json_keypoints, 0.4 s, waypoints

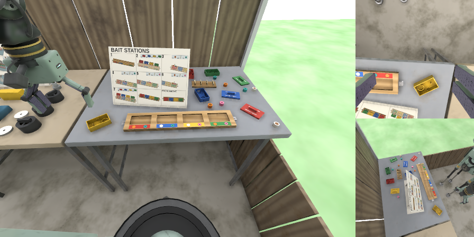R 596 245 255, 0 0 -100, 7 100 0, 115. Base. Camera 235 -14 523, 69 -12 -72, -17 -98 0
{"arm": {"points": [595.6, 244.8, 375.2, 591.0, 177.5, 255.1, 600.4, 312.1, 255.2]}, "base": [0.0, 0.0, 0.000]}

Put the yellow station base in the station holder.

{"arm": {"points": [673.3, 263.2, 305.7, 650.6, 222.9, 185.5, 697.2, 304.1, 185.9]}}
